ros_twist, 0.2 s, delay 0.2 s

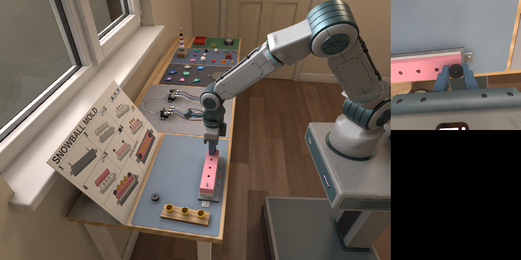R 551 29 72, 0 0 -100, -12 -99 0, 25. Base. Camera 556 713 740, 6 -76 -64, -100 -6 -3

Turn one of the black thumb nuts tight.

twist: {linear: {x: 0.000, y: 0.000, z: 0.000}, angular: {x: 0.00, y: 0.00, z: 0.00}}
gripper: {position: 0.036}
cmd_vel: {linear: {x: 0.000, y: 0.000}, angular: {z: 0.00}}
